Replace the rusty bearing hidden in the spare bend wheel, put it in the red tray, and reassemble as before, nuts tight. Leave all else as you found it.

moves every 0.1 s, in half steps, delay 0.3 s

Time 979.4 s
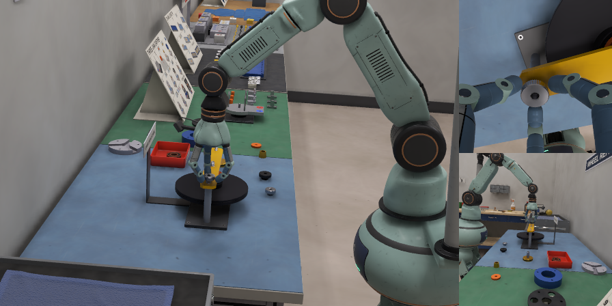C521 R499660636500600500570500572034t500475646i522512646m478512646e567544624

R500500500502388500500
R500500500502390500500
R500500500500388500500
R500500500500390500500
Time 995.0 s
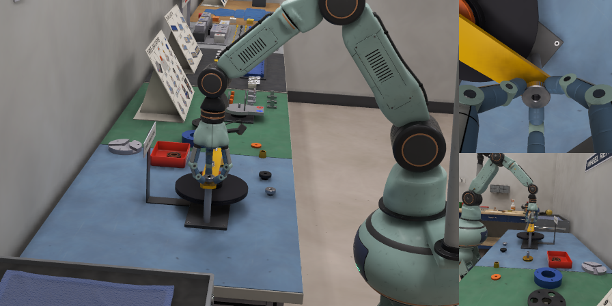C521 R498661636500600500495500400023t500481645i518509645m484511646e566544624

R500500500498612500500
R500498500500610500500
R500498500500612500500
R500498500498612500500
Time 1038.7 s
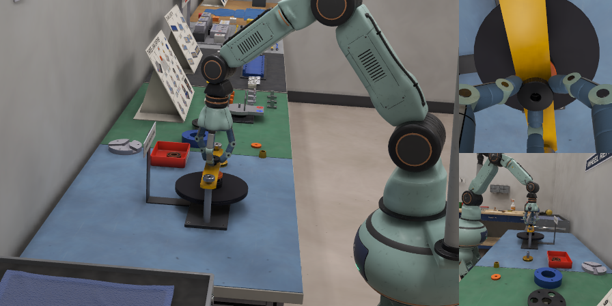C521 R500660665500600500575500434031t500476646i521512646m480511645e565547636

R500502500498590500500
R500502502498606500500
R500502502498608500500
R502502500498610500500
R502502500498608498500
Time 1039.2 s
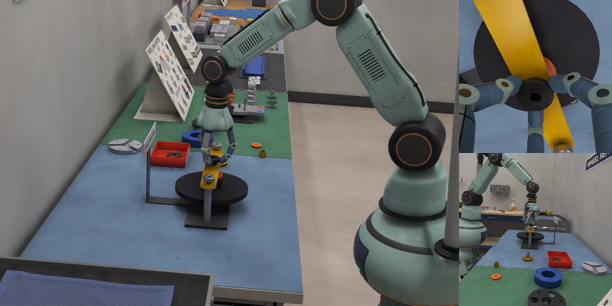C521 R500660665500600500550500414031t500476646i521511646m480511645e565547636

R502502500500610498500
R502502500500610500500t500512495i486492494
R502502500498608500500
R502502500498610500500
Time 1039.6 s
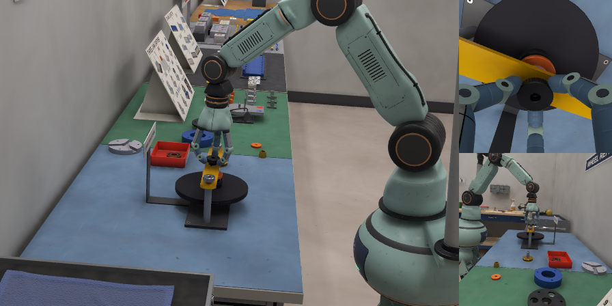C521 R500660666500600500473500404031t500476646i521511646m480511645e565547636

R502502500498608500500
R502502498500608500500
R502502498500608500500
R502502498498610500500m512491493
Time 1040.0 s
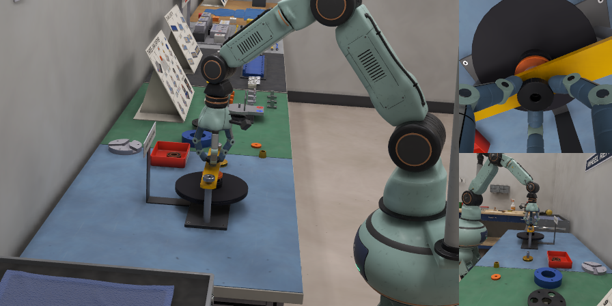C521 R500660666500600500411500455031t500476646i521512646m480512645e565547636

R500502498498608500500
R500502498498608500500
R500502498498608500500
R500502498500608500500
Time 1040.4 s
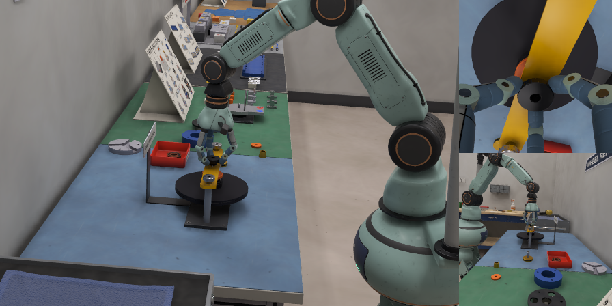C521 R500660666500600500406500534031t500476646i521512646m480512645e565547636

R500502498500608500500
R500502498500610500500
R500502500498608500500
R500502500498608500500
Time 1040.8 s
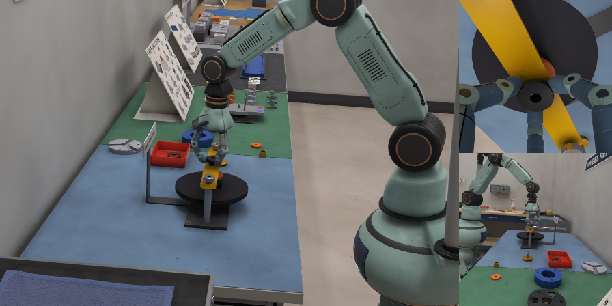C521 R500660666500600500459500591031t500476646i521512646m480511645e565547636

R500502498500608500500
R500502498500610500500
R500502500500608500500
R500502500500608500500
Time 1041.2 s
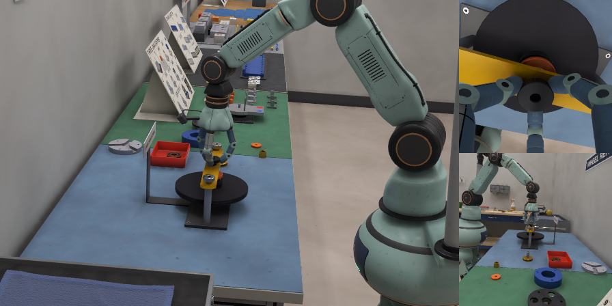C521 R500660666500600500538500592031t500476646i521512646m480511645e565547636

R500502500500608500500
R500502500500598500500t500508497i489493495m509494496
R500500500500548500500t500503499i496498499m503498499
R500496502500490500500t500499500i501501500m499501500
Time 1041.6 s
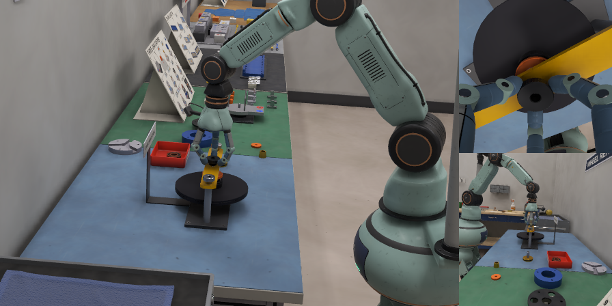C521 R500660665500600500593500536031t500476646i521512646m480511645e565547636

R498498502500438500500t500497500i503502500m497502500
R498498500500404500500t500496500i505502500m496503500
R500500500500390500500
R500500500500390500500m499501500
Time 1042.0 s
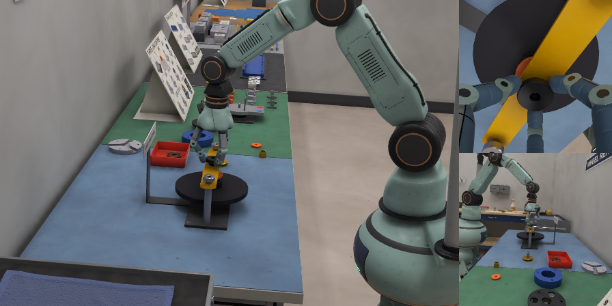C521 R500660666500600500600500500034t500475646i521513646m479511645e565547636

R500500500500388500500t500498500i502501500m499501501
R500500500502388500500t500498500m498501501
R500500500502390500500t500498500i501501500m498501501
R500500500500388500500
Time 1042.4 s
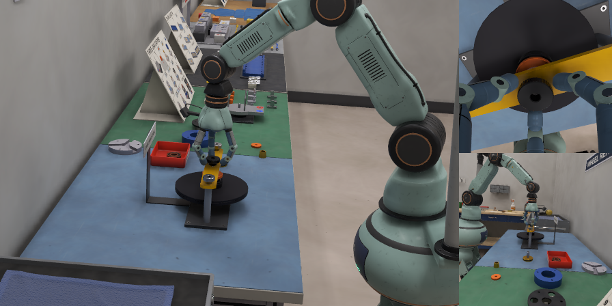C521 R500660666500600500572500569042t500471646i526515646m475514645e565547636

R500500500500390500500m499501500
R500500500500390500500
R500500500500388500500
R500500500502388500500
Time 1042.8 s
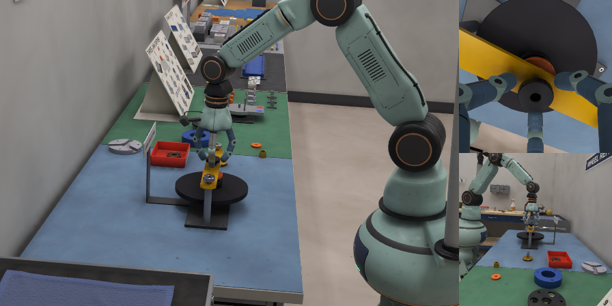C521 R500660666500600500496500600046t500469646i527516646m473515646e565547636

R500500500502390500500
R500500500500388500500
R500500502500390498500
R500500502502390500500
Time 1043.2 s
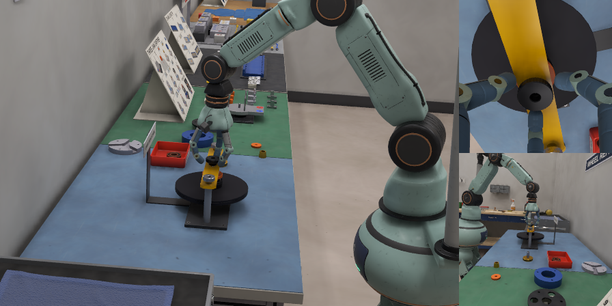C521 R500660666500600500424500565047t500469646i527516646m473516646e565547636

R500500500502388500500
R500500498502390500500
R500500500500390500500
R500500500500390500500
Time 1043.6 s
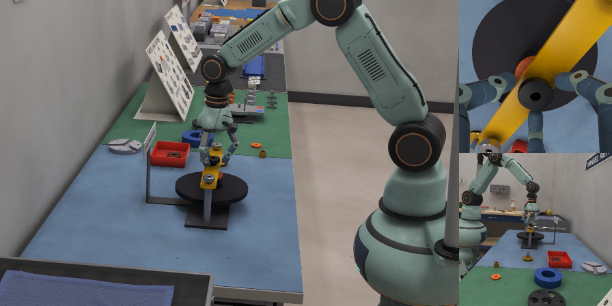C521 R500660666500600500401500488047t500469646i527516646m473516646e565547636

R500500500502390500500
R500500500502390500500t500504500i496498500m504498500
R500500500502390500500
R500500500500388500500t500504500i496498500
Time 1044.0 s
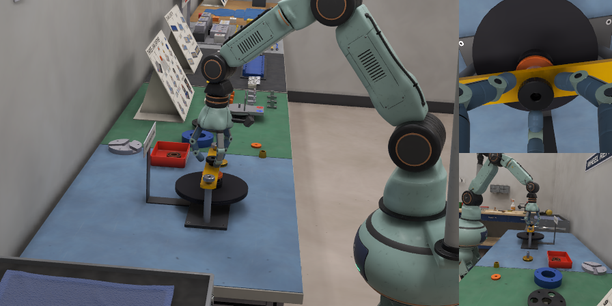C521 R500660666500600500442499418047t500469646i527516646m473516646e565547636

R500500500500388500500t500504500i496498500m504498500
R500500500502394500500t500504500i497498500m503498500
R500500500502422500500t500501500m501499500
R500500500500448500500t500504498i493495497m506496497
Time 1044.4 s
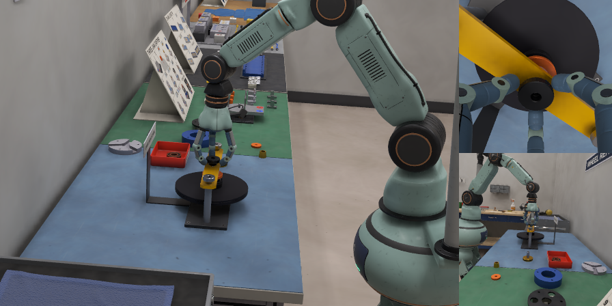C521 R500660666500600500521500402039t500472646i524514646m476514646e565547636

R500500500500476500500t500509496i487492494m513493494
Rt500512495i485490492m516492493
hold
R500500500500500500500
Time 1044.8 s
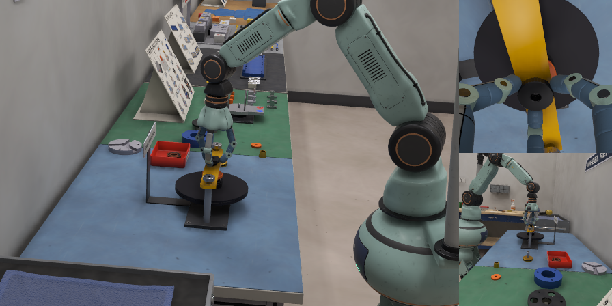C521 R500660666500600500573500432035t500475646i521513647m478512646e565547636

R500500500500506500500
R500498500500544500500
R500498500500586500500
R500500500498606500500
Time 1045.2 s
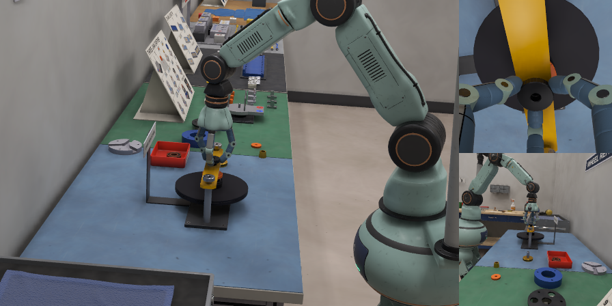C521 R500660666500600500575500434032t500476645i521512646m479512646e565547636

R500500502498608500500
R500500502500608500500
R500500500500610500500i484493493m513491494
R500498500500610500500
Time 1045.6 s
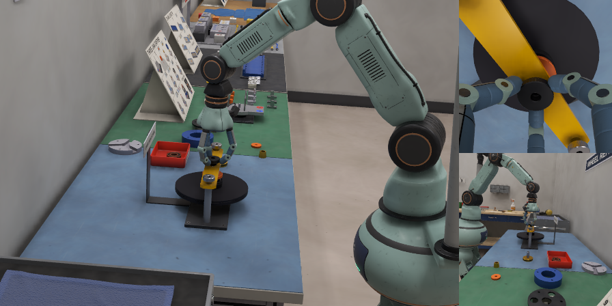C521 R500660666500600500532500405032t500476645i521511646m480512645e565547636

R500500500498610500500
R500500500498608500500
R500500500498608500500
R500500500500608500500
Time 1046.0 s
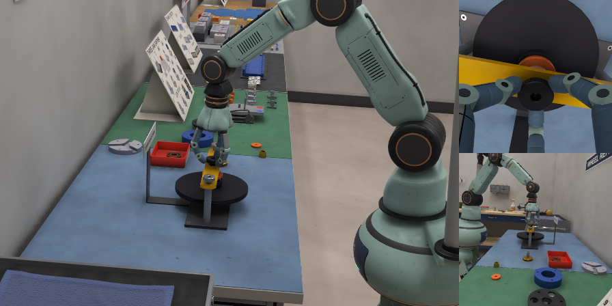C521 R500660666500600500453500412032t500476645i521512646m480512646e565547636

R500500500500608500500
R500500500498608500500
R500500500498608500500
R500500500500610500500
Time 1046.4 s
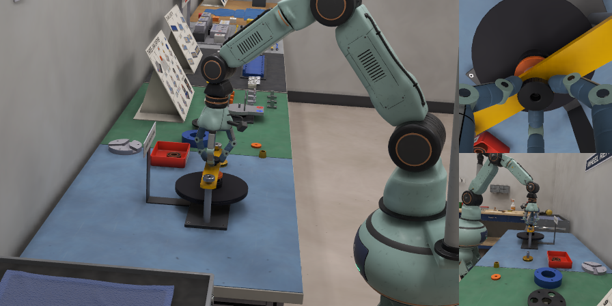C521 R500660666500600500404500473032t500476645i521512646m480512646e565547636

R500500500500608500500
R500500500500610500500
R500500500498610500500
R500500500498608502500
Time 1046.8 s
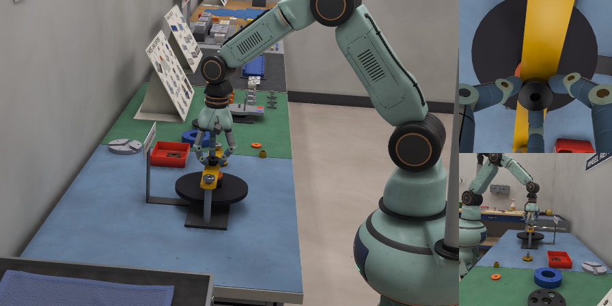C521 R500660666500600500414500551032t500476645i521512646m480512646e565547636

R500500500500606502500i484493493m512490494
R500500500500608500500
R500500500500608500500
R500500500500610500500
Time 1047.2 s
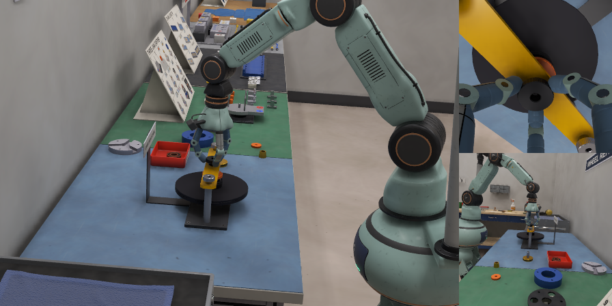C521 R500660666500600500479500598032t500476645i521512646m480512646e565547636

R500500500498608500500
R500500500498608500500
R500500500500608500500
R500500500500610500500m513492493
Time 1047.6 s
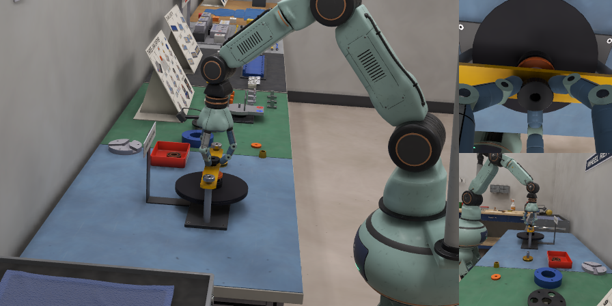C521 R500660666500600500556500583032t500476645i521512646m479511646e565547636

R500500500500600500500t500508497i488495495m510494495
R500500500500548500500t500503499i496498499m504498499
R500498500500488500500t500499500i501500500m499500500
R500500500500436500500t500497500i503501500m497501500
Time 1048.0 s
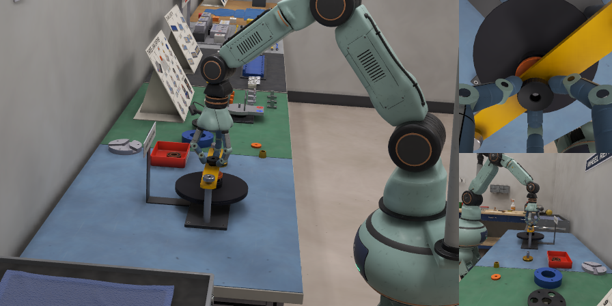C521 R500660666500600500599500516032t500476645i521512646m479512646e565547636

R500500500502404500500t500495500i504502500m496502500
R500500500502392500500
R500500500500390500500i503502500m497502500
R500500500500388500500t500499500i502501500m498502500
